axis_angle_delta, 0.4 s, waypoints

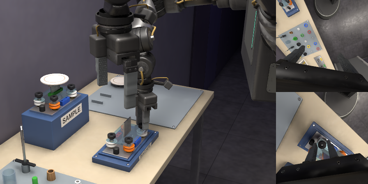R 429 -120 70, 0 0 -100, -59 81 0, 32. L 419 360 400, 0 0 -100, -61 79 0, 110. Camera 267 1093 728, 13 -90 -41, -99 -15 1

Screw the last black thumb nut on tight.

right position: 0.1 -3.0 2.2; rotation: -0.01 -0.01 1.00 1.6; gripper: 4.1
left position: 0.0 0.0 0.0
